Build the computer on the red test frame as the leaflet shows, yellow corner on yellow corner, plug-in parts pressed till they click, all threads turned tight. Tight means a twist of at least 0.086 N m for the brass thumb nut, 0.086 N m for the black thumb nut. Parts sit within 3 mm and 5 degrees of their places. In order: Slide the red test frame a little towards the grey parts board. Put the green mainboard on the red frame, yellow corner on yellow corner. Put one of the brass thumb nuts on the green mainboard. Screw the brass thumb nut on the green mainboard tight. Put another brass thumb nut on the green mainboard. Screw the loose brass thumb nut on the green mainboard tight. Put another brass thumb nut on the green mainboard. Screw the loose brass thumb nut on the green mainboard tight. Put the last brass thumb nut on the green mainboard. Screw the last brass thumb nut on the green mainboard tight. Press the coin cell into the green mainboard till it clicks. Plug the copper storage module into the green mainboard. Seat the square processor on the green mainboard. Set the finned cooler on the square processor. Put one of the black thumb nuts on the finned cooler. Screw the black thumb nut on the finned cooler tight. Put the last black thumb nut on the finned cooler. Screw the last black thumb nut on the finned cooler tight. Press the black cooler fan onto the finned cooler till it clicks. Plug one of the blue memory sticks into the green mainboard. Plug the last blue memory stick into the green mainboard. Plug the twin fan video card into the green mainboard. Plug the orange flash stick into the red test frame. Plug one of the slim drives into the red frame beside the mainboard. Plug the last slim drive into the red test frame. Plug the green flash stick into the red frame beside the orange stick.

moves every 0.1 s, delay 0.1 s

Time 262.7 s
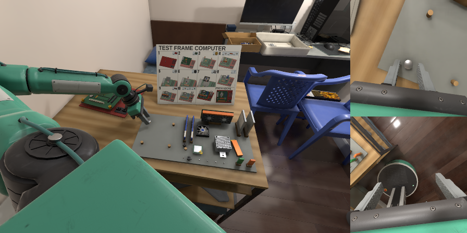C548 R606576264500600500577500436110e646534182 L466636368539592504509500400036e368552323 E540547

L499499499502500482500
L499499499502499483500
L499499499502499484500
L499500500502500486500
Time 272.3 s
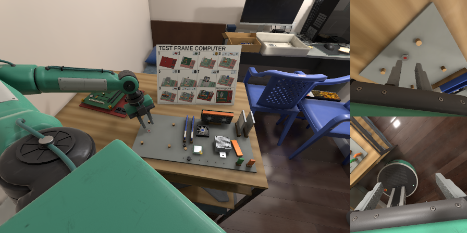C548 R606576264500600500577500436110e646535182 L467632357516598491591489540028e373557331 E540547

L498500500510517512500
L498500499507512509500
L499500499503507506500
hold
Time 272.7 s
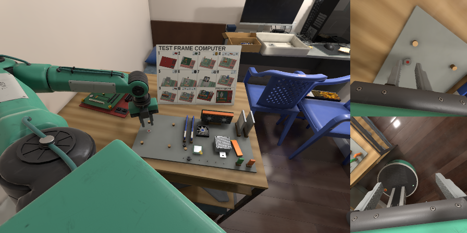C548 R606576264500600500577500436110e646535182 L467633357502600500597499522028e377558336 E540547

hold
hold
L500506494
L501512491501499499500
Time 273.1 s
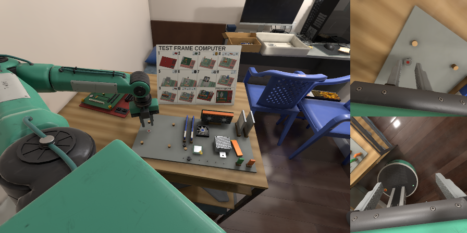C548 R606576264500600500577500436110e646535182 L467634357500600499598500521028e378559337 E540547

L500515493
L500514497
L500511498
L500508499
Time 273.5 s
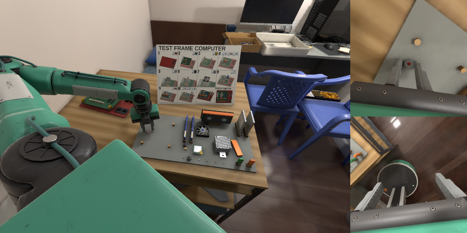C547 R606576264500600500577500436110e646535182 L467639355501600500598499522028e378559337 E540547

L500504499
L500502499
hold
hold
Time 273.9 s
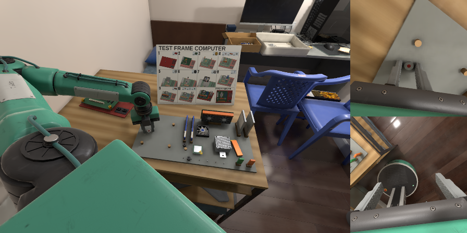C548 R606576264500600500577500436110e646535182 L467641355501600500598499522028e379560338 E540547

hold
L500499499500500500489
hold
hold
hold
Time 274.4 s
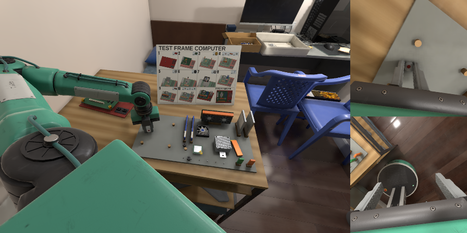C548 R606576264500600500577500436110e646535182 L467641355501600500598499522019e379560338 E540547

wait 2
L499492499
L497485501
L488482507500501500500
L477484514500503501500
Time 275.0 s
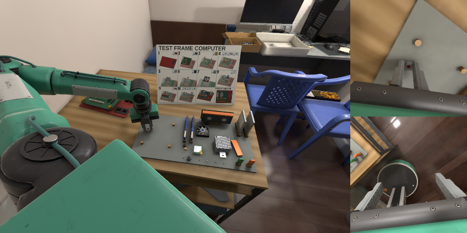C548 R606576264500600500577500436110e646535182 L466638356501600500598499522019e378559337 E540547

L465487522500504501500
L456489529500505500500e479493473
L450491533500506500500
L449493533500506500500
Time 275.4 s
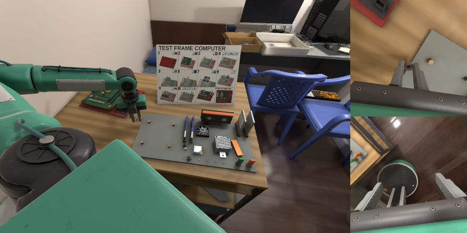C547 R606576264500600500577500436110e646534182 L451632366501600500599499516019e370555327 E540547

L447495534500506501500
L448495534501506501500
L448496534501506500500
L448496533501506500500e496500492
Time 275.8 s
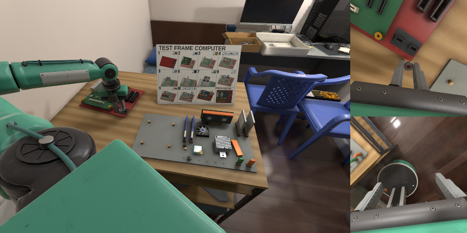C548 R606576264500600500577500436110e646534182 L429631381501600500600499507019e365552318 E540547

L448497534500506501500e497502495
L449498534500506501500e501502502
L449498534501506501500e502501504
L449498533501506501500e503503506
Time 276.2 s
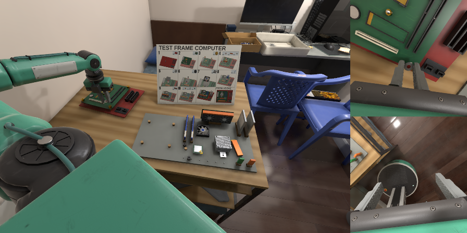C548 R606575264500600500577500436110e646534182 L405630397501600500600499497019e364552316 E540547

L449499532501506501500
L452500531501506501500
L461501526501505501500
L471502520501503501500
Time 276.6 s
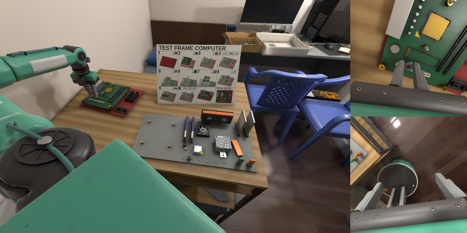C548 R606575264500600500577500436110e646534182 L387630409500600500599500489019e366553319 E540547

L483506511500502501500
L493509504
L499507500
L500502499
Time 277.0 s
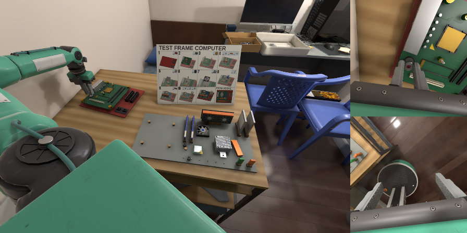C548 R606575264500600500577500436110e646534181 L380633413500600500599500487019e368554324 E540547

hold
L500498499501500500500
hold
hold
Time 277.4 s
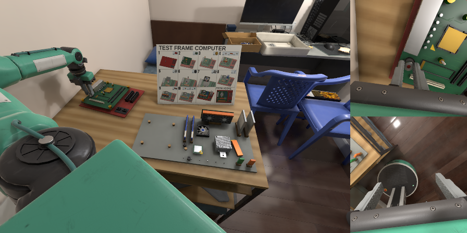C548 R606575264500600500577500436110e646534181 L380634413500600500599500487019e368554324 E540547

hold
hold
L501498499
hold
L501498499
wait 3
L500500499
L501502499
L501503498
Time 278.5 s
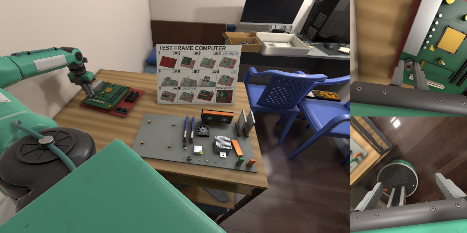C548 R606575264500600500577500436110e646534181 L380634414500600501599500487019e368554324 E540547

L500503498
L500503498
L500503499
L500502499
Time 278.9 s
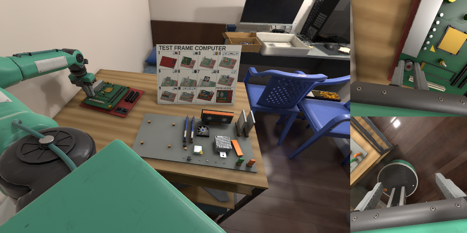C548 R606575264500600500577500436110e646534181 L381636413500600501599500487019e369554324 E540547

hold
hold
L500498498500500500507
hold
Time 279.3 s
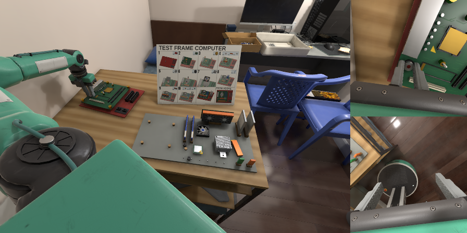C548 R606575264500600500577500436110e646534181 L381636414500600501599500487021e369554324 E540547

L500495499
L500493499
hold
hold
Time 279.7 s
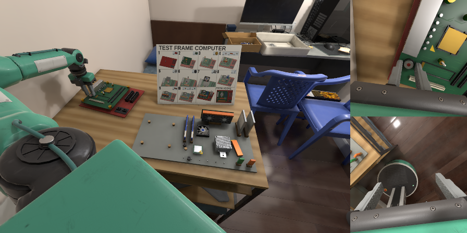C548 R606575264500600500577500436110e646534181 L381635413500600501599500487026e368554324 E540547

hold
L501499500500500500474
L501500500
L500504499
L500507499
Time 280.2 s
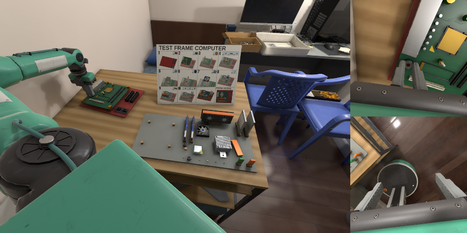C548 R606575264500600500577500436110e646534181 L381635414500600500599500487005e369554324 E540547

L500508499
L500510499
L500507499
L500502499
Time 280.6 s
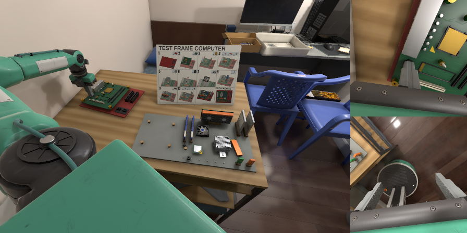C547 R606576264500600500577500436110e646535182 L380636415500600501599500487000e369554326 E540547

L500497499
L500493499
hold
L500495498
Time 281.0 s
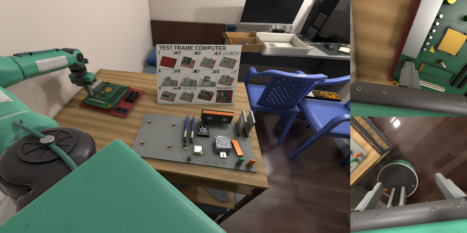C548 R606575264500600500577500436110e646534181 L381635414500600500599500487000e369554324 E540547

hold
hold
L506495496500500499530
L514490492
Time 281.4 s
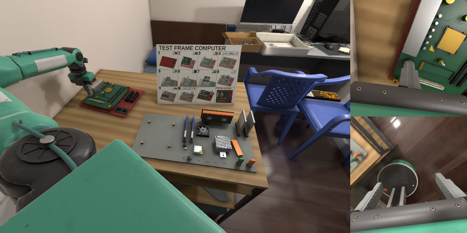C548 R606575264500600500577500436110e646534181 L381634414500600500599500487000e369554324 E540547

L528488486500499500500
L541490481e495501492
L551492476500498500500
L556493474500497500500
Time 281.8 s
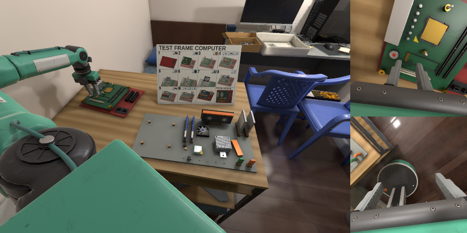C548 R606575264500600500577500436110e646534181 L391631409500600500599500488030e367553321 E540547

L559494472
L560494472500498499500
L560495472500498499500
L559496472499498499500
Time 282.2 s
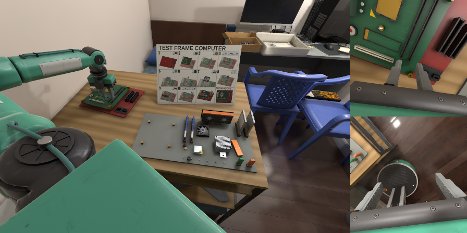C548 R606576264500600500577500436110e646534182 L415628398500600501600500491030e366553321 E540547

L560496472499498499500
L559496472500497500500
L558496472
L559497472500498499500
